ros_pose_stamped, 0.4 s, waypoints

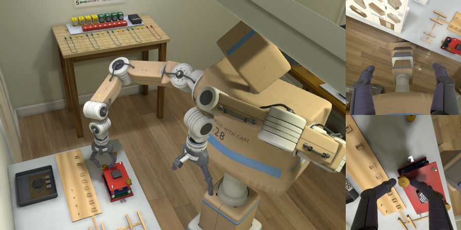R 267 -510 914, 0 0 -100, -63 77 0, 31, tips 0 -24 146, 0 23 147. L 284 -21 1233, 0 0 -100, 0 -100 0, 126, tips 0 75 146, 0 -74 147. Base. Camera 915 409 2095, -60 -50 -62, -67 74 5
right_pose: {position: {x: 0.2673, y: -0.5099, z: 0.9139}, orientation: {x: -0.336, y: 0.942, z: 0.001, w: 0.002}}
right_gripper: {position: 0.0307}
right_thumb: {thumb_x: 0.0000, thumb_y: -0.0241, thumb_z: 0.1465}
right_index: {index_x: 0.0000, index_y: 0.0231, index_z: 0.1466}
left_pose: {position: {x: 0.2839, y: -0.0207, z: 1.2328}, orientation: {x: -1.000, y: 0.000, z: 0.001, w: 0.001}}
left_gripper: {position: 0.1261}
left_thumb: {thumb_x: 0.0000, thumb_y: 0.0746, thumb_z: 0.1460}
left_index: {index_x: 0.0000, index_y: -0.0740, index_z: 0.1466}
base: {forward: 0.0000, left: 0.0000, turn_left: 0.000}

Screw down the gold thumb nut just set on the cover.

right_pose: {position: {x: 0.2674, y: -0.5103, z: 0.9139}, orientation: {x: -0.335, y: 0.942, z: 0.001, w: 0.002}}
right_gripper: {position: 0.0040}
right_thumb: {thumb_x: 0.0000, thumb_y: -0.0075, thumb_z: 0.1418}
right_index: {index_x: 0.0000, index_y: 0.0028, index_z: 0.1404}
left_pose: {position: {x: 0.2841, y: -0.0207, z: 1.2328}, orientation: {x: -1.000, y: 0.000, z: 0.001, w: 0.001}}
base: {forward: 0.0002, left: 0.0002, turn_left: 0.000}
